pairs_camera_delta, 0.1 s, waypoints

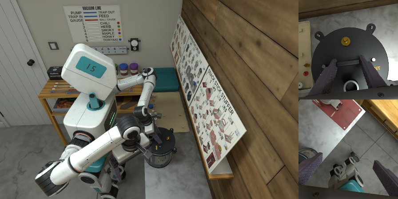R -62 282 746, 1 75 66, -81 39 -44, 128. L 63 238 1149, 43 67 61, 5 66 -75, 56. Base. Camera 1997, -1 -75 -66

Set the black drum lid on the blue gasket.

R: position x=+0 y=+0 z=+0 rotation rx=+0.4 ry=-0.2 rz=-0.2 | L: position x=+0 y=+6 z=+5 rotation rx=-0.1 ry=+0.1 rz=+0.3 grip=-10 | base forward=+0 left=+0 turn_left=+0.0
